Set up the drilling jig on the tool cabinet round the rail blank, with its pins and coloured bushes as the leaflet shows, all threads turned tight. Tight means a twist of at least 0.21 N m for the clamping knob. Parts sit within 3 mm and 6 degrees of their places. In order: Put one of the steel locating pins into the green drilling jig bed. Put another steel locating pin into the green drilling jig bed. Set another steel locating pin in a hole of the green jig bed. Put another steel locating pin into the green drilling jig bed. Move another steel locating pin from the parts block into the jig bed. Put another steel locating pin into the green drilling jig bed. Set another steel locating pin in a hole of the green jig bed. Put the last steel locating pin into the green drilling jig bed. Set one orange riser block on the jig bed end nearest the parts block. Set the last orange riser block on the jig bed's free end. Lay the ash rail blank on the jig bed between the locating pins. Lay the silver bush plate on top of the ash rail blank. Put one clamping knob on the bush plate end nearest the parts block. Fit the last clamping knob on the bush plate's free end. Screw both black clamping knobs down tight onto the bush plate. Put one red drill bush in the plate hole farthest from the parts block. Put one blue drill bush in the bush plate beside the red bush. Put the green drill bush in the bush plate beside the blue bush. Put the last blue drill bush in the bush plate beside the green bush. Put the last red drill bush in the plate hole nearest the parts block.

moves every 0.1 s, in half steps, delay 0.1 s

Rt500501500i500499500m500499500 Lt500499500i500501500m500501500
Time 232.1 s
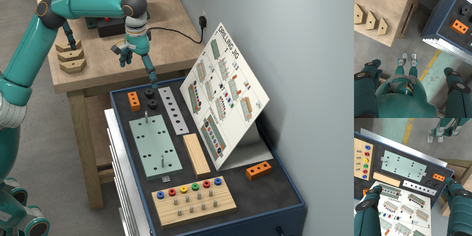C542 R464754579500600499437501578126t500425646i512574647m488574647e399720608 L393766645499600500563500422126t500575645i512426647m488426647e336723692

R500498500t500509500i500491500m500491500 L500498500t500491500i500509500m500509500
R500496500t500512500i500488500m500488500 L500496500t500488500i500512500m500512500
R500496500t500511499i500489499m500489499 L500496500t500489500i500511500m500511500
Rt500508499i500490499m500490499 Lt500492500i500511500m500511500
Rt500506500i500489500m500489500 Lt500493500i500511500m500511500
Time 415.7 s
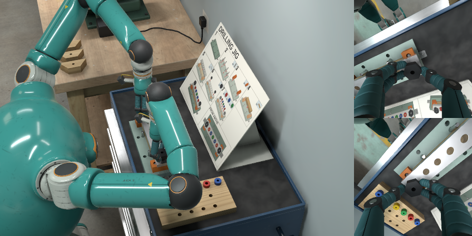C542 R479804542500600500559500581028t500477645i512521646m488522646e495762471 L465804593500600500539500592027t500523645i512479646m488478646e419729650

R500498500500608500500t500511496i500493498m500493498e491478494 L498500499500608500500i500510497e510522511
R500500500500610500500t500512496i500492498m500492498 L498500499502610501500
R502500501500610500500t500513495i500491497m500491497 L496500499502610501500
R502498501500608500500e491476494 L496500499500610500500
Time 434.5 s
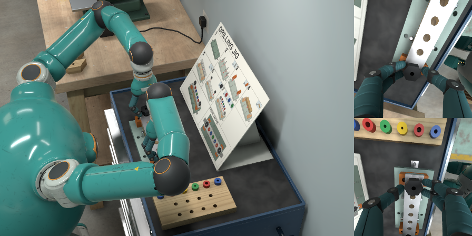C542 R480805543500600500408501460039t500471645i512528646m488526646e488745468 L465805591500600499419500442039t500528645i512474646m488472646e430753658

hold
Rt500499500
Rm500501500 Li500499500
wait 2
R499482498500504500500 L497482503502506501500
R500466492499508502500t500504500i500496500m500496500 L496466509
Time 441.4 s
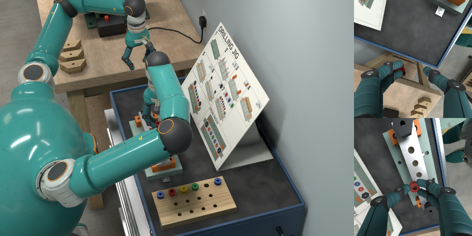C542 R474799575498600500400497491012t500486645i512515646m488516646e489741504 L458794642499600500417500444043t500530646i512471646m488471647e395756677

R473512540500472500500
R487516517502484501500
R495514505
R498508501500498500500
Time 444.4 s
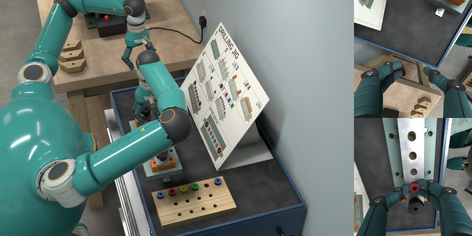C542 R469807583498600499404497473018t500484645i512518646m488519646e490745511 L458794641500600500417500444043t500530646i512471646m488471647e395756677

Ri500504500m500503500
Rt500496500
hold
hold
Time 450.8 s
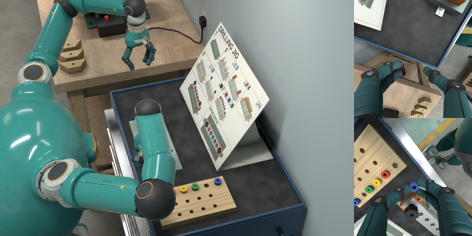C542 R469804531498600501405498530012t500486645i512515647m488514646e482743457 L458794642500600500417500444043t500530646i512471646m488471647e395756677

R485486597499464502500m500493497e538478607
R493486597500464500500e528482605
R501486598502464499500
R508486597502464501500
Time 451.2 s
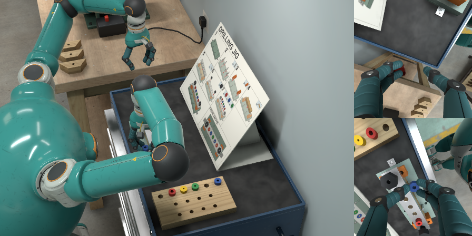C542 R467801553498600500400498503011t500486645i512515647m488514646e488739480 L458794642500600500417500444043t500530646i512471646m488471647e395756677

R514490595502464501500
R515494591502466499500
R514500580501470498500
R509510552500480500500
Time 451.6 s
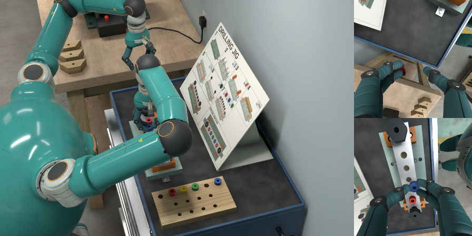C542 R470799570498600499402497481011t500486645i512515647m488514646e490740495 L458794642499600500417500444043t500530646i512471646m488471647e395756677

R504516524502490501500
R502514507502496501500
R501508502
R501504502501500498500
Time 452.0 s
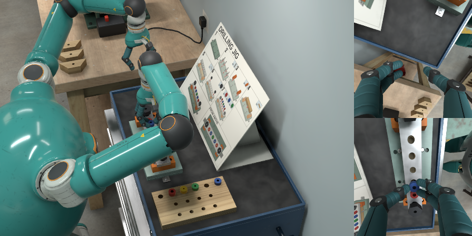C542 R471802575497600499404497473011t500486645i512515647m488514646e491743503 L458794641500600500417500444043t500530646i512471646m488471647e395756677

hold
hold
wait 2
R498502499
R498504499
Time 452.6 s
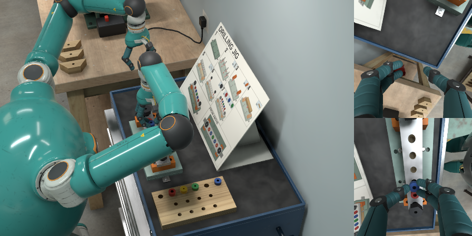C542 R471802576498600499404498473011t500486645i512515647m488514646e491743503 L458794642500600500417500444043t500530646i512471646m488471647e395756677

R500508500
R500510500
R500510500
R500508500
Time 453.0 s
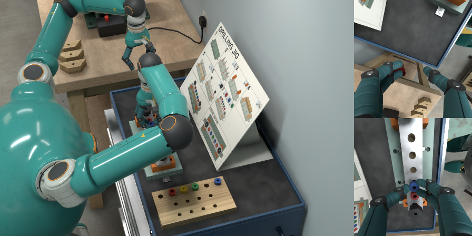C542 R471804576498600499404498473011t500486645i512515647m488514646e491744503 L458794642500600500417500444043t500530646i512471646m488471647e395756677

R500508500
R500510500
R500510500
R499508502
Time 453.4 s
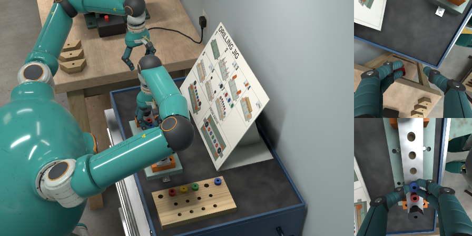C542 R471806576498600499404498473011t500486645i512515647m488514646e491745503 L458794642500600500417500444043t500530646i512471646m488471647e395756677

R499506502500498500500i500488496m500493498
hold
hold
Rt500508497i500491497m500495498
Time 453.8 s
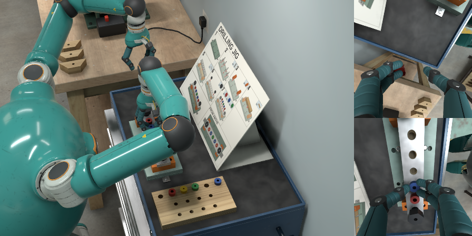C542 R471807576498600499404498473011t500486645i512515647m488514646e492745504 L458794642500600500417500444043t500530646i512471646m488471647e395756677

Rt500503499i500497499m500498499
Rt500499500i500501500m500501500
Rt500498500i500502500m500502500
Rt500497500i500503500m500503500
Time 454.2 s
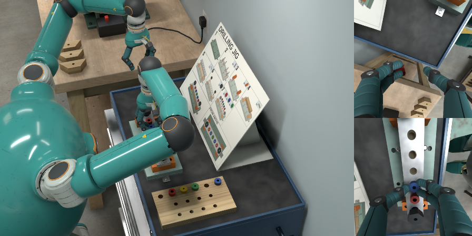C542 R471807576498600499404498473014t500484645i512516647m488515646e492745504 L458794642500600500417500444043t500530646i512471646m488471647e395756677

Rt500496500i500504500m500504500
Rt500492500i500507499m500508500
Rm500505500
Rt500496500i500503500
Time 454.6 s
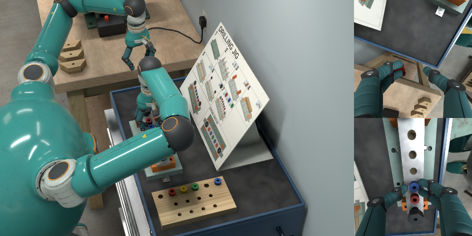C542 R471807576498600499404498472023t500480645i512520647m488519646e492745504 L458794642500600500417500444043t500530646i512471646m488471647e395756677

Rt500499500
hold
hold
hold
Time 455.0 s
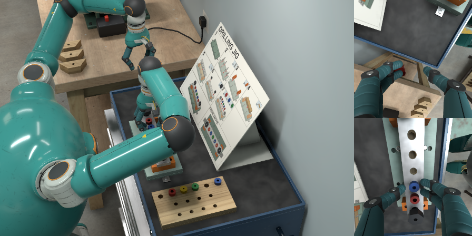C542 R471807576498600499404498472029t500476645i512523647m488522646e492745504 L458794642500600500417500444043t500530646i512471646m488471647e395756677

hold
hold
hold
hold
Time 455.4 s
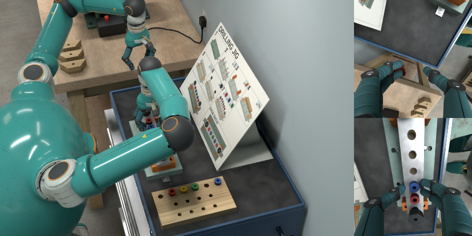C542 R471807576498600499404498472029t500476645i512523647m488522646e492745504 L458794642500600500417500444043t500530646i512471646m488471647e395756677

R500486500
R503472497500502500500
R513466489500514500500
R529472477500526500500
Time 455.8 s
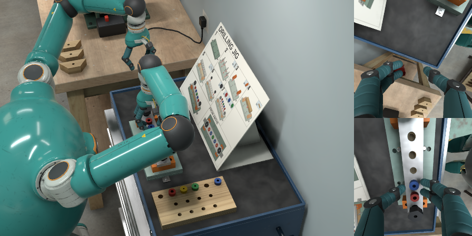C542 R471803575498600499403498474029t500476645i512523647m488522646e491743502 L458794642500600500417500444043t500530646i512471646m488471647e395756677

R551488462500540500500
R568502447499550502500
R571510436499554502500e501504426
R567512427500556500500e496504420
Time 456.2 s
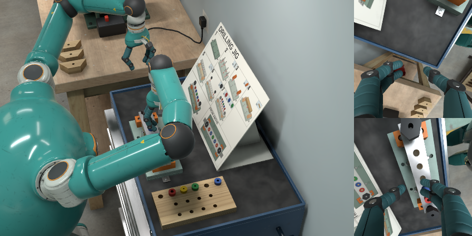C542 R481801568497600500400497501029t500476645i512523647m488522646e491743493 L458794642500600500417500444043t500530646i512471646m488471647e395756677

R558510422500556500500e490502419
R551512416500556500500
R544512412498556499500
R536514408498556499500
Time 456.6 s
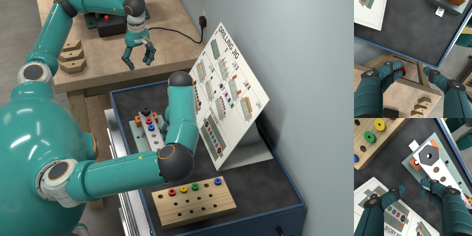C542 R494803551497600502409497541029t500476645i512523647m488522646e490744475 L458794642500600500417500444043t500530646i512471646m488471647e395756677

R531512407500556500500
R526512408500554500500
R523516413498552499500
R518520424498546499500
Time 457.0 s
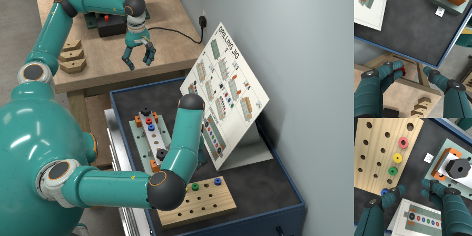C542 R501806531498600503434497575029t500476645i512523647m488522646e484747457 L458794642500600500417500444043t500530646i512471646m488471647e395756677

R513522452500532500500
R506520479499518502500
R502514494
R502508499500504500500
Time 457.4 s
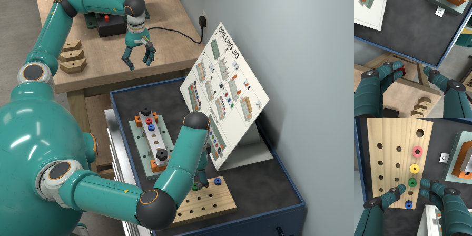C542 R504811520499600503455497589029t500476645i512523647m488522646e479750448 L458794641500600500417500444043t500530646i512471646m488471647e395756677

hold
hold
hold
R500500500
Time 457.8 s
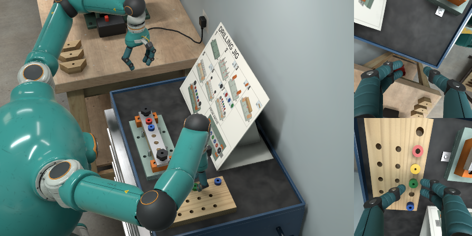C542 R504812520499600503457497590029t500476645i512523647m488522646e479750447 L458794642500600500417500444043t500530646i512471646m488471647e395756677

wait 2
R499508498
R499516498
R501520498
R500518500e500500500
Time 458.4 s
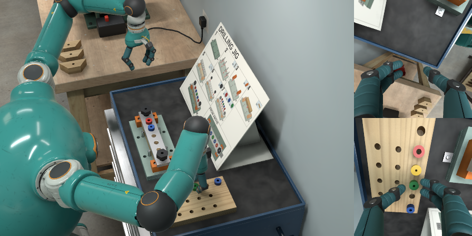C542 R504814519499600502457497590029t500476645i512523647m488522646e479751447 L458794642500600500417500444043t500530646i512471646m488471647e395756677

R500510500e499496502
hold
hold
Rt500504500i500495500m500497500
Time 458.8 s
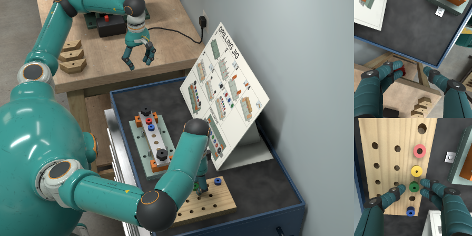C542 R504816519499600502457497590029t500476645i512523647m488522646e479751447 L458794642500600500417500444043t500530646i512471646m488471647e395755677

Rt500505500m500496500
Rt500505500i500494500m500496500
Rt500505500i500494500m500496500
Rt500505500i500494500m500496500
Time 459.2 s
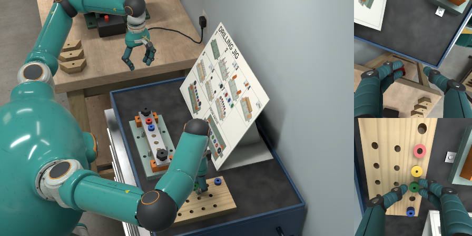C542 R504816519499600503457497590020t500481645i512518647m488519646e479751447 L458794642500600500417500444043t500530646i512471646m488471647e395755677

Rt500505500i500494500m500496500
Rt500499500i500499499m500496500
Rt500503498i500497498m500498499
Rt500508497i500494497m500495498
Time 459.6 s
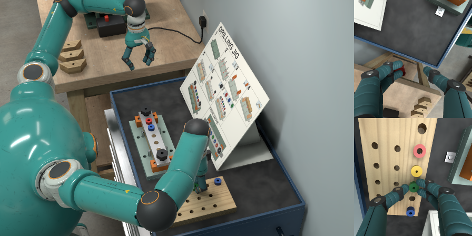C542 R504816519499600503457497590015t500483646i512514647m488516647e479751447 L458794642500600500417500444043t500530646i512471646m488471647e395755677

Rt500513495i500491497m500493497
Ri500491497m500492497
Ri500491497
hold
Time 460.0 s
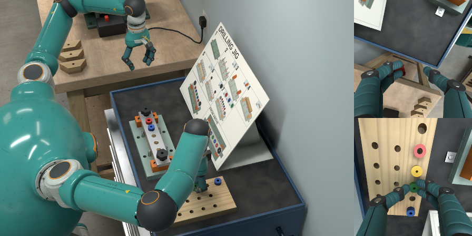C542 R504816519499600503457497590012t500485645i512513646m488516646e479751447 L458794642500600500417500444043t500530646i512471646m488471647e395755677

hold
R500484500
R499468502500498500500
R499458512500488500500
R497456528500476500500
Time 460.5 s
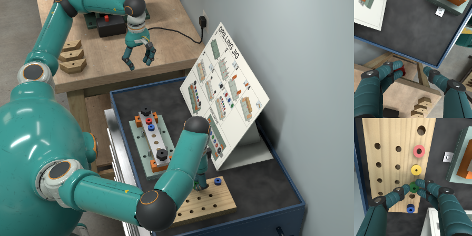C542 R504812519499600503456497590012t500485645i512513646m488516646e479750447 L458794642500600500417500444043t500530646i512471646m488471647e395755677

R493464558498458499500
R486476585498442499500
R474482599500434500500e534478583
R462484599500432500500
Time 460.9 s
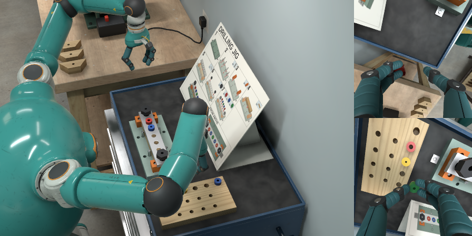C542 R502804534498600501427498569012t500485645i512513646m488516646e486746462 L458794642499600500417500444043t500530646i512471646m488471647e395756677

R448482594501432498500
R438484587502432501500
R430484579502432501500
R425486571500432500500
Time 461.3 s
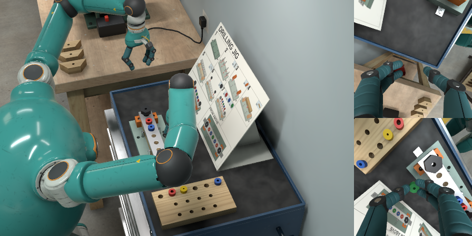C542 R490801553497600500403497524012t500485645i512513646m488516646e490743480 L458794642500600500417500444043t500530646i512471646m488471647e395756677

R425490565500436500500
R431498556500444500500
R455508536502462501500
R479516517502480501500
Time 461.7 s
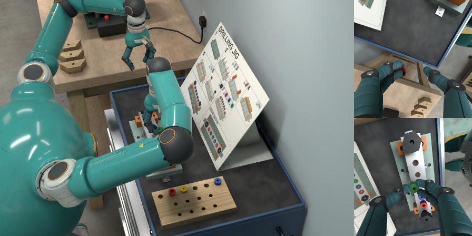C542 R475799566498600499402498479012t500485645i512513646m488516646e491742494 L458794642500600500417500444043t500530646i512471646m488471647e395756677

R495516505502492501500i500493498m500491497
R498510501500496500500
hold
hold
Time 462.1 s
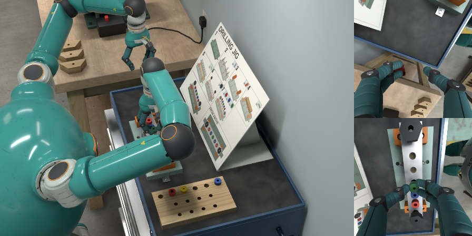C542 R473802568498600499404498473012t500485645i512513646m488516646e491743495 L458794641500600500417500444043t500530646i512471646m488471647e395756677

R502500501
hold
hold
hold
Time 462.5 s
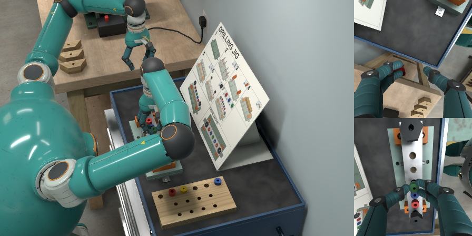C542 R473802568498600499404498473012t500485645i512513647m488516646e491743495 L458794642500600500417500444043t500530646i512471646m488471647e395756677

R500502500
R499504498
R499508498
R501510498
R500510500e498496499
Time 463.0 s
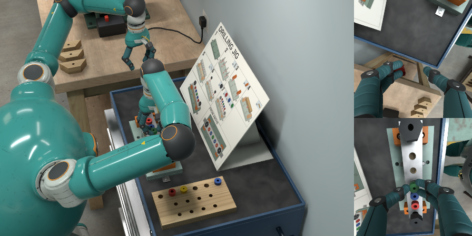C542 R473804567498600499404498473012t500485645i512513647m488516646e492744495 L458794642500600500417500444043t500530646i512471646m488471647e395756677

R500508500
R500508500
R500510500
R500510500
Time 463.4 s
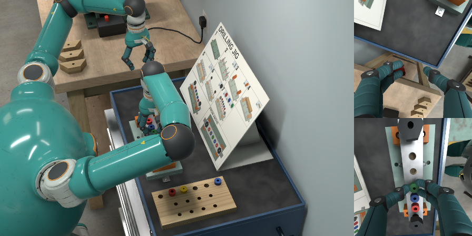C542 R473806567498600499404498473012t500485645i512513647m488516646e492744495 L458794642500600500417500444043t500530646i512471646m488471647e395756677

R500510500
hold
R500502500
hold
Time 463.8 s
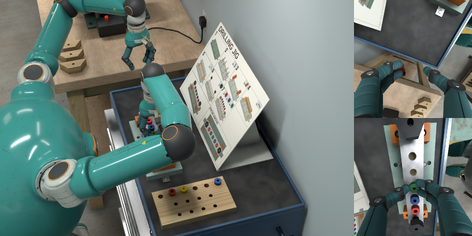C542 R473807567498600499404498473012t500485645i512513647m488516646e492744495 L458794642500600500417500444043t500530646i512471646m488471647e395756677

hold
Rt500505498i500496499m500495498
Rt500501500i500500501m500499500
Rt500499500i500502500m500502500
Rt500498500i500503500m500503500
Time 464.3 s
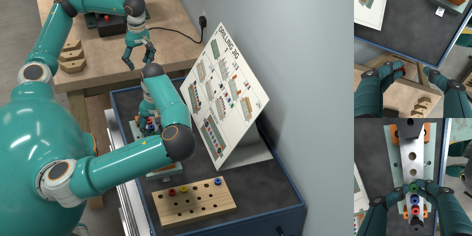C542 R473807567498600499404498473013t500484645i512514647m488516646e492744495 L458794642500600500417500444043t500530646i512471646m488471647e395756677

Rt500496500i500504500m500504500
Rt500493500i500508500m500506500
Rt500492500
Rt500495500m500502500
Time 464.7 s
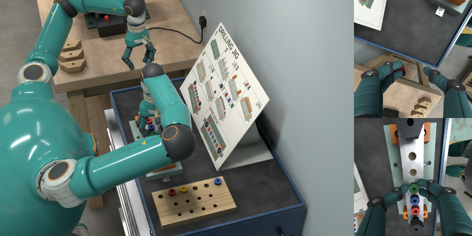C542 R473807567498600499404498473021t500480645i512518647m488520646e492744495 L458794642500600500417500444043t500530646i512471646m488471647e395756677

Rt500499500
hold
hold
hold
R500484500
